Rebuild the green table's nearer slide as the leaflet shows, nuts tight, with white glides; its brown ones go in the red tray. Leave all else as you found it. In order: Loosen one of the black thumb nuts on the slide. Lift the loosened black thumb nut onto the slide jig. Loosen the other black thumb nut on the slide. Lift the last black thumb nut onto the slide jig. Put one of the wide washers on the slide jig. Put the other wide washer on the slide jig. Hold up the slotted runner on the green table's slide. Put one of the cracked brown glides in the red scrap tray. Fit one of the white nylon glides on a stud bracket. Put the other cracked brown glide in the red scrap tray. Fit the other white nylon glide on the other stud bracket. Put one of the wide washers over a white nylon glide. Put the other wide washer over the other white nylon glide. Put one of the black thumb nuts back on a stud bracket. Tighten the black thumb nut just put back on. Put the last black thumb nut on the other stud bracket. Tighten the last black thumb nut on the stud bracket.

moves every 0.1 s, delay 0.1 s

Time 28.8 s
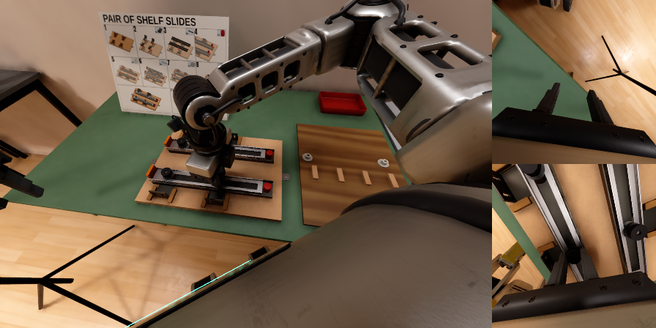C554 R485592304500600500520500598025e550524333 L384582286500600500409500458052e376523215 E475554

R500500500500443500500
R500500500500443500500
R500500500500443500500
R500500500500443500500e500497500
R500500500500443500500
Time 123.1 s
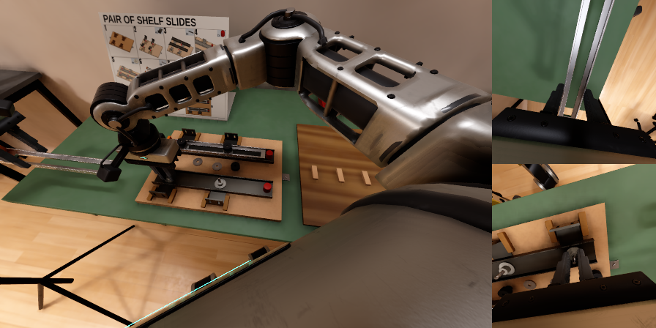C554 R450597309500600500401500514029e519528326 L370582314500600500487500401038e383522243 E475554

R500500500500500500500
hold
R500498500
R500493500
R500487500 L502494500
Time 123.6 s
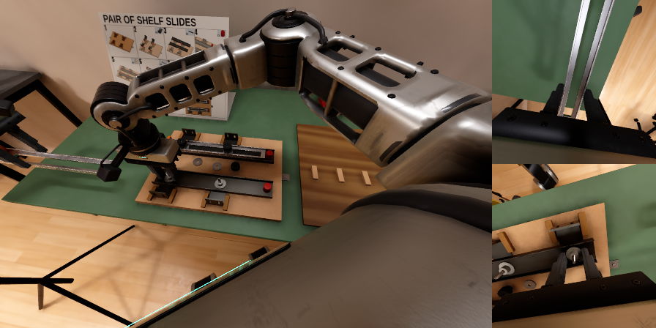C554 R450596309500600500401500514029e519528326 L370582314500600500487500401038e383522243 E475554

R500481500 L506485500
R504477501 L517480499
R510474503 L531482497
R521475508 L544488497
R535479515 L552494497
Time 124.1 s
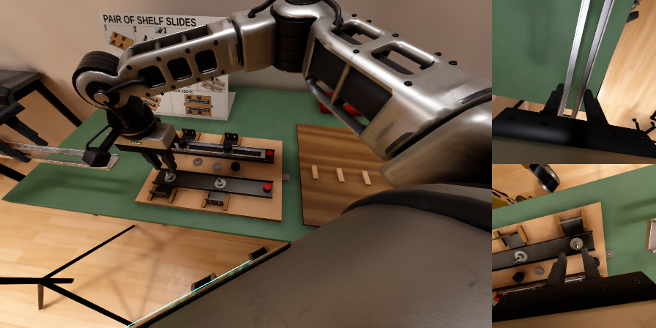C554 R453585310500600500401500514029e522522327 L379575313500600501487501401038e383519241 E475554

R545486519e546488512 L555498497499500499500e502494503
R549491521 L556501496e504493507
R550494520 L556501496
R550495520 L556502496
R550496520 L556502497
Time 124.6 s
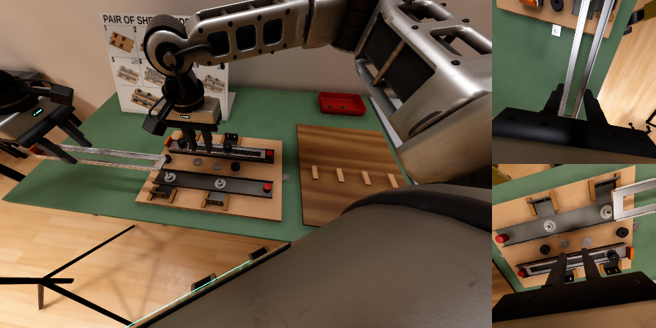C554 R480578321499600500401499514029e551517332 L412575311500600500487500401038e385516244 E475554

R550495521 L556502497
R550495521 L556501496e514495522
R550495520 L555501496e517493524
R550497520 L555501497e520494526
R550500521 L555503497e523497528
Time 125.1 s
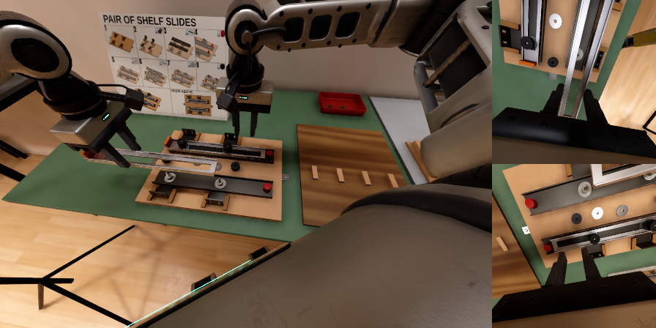C554 R504576331499600500401499514029e574518329 L438576309500600500487500401038e390514254 E475554

R544506518 L552507497e524499527
R533512514 L547512497
R520515508 L535518497
R509514504 L521521498
R502509501 L509518499
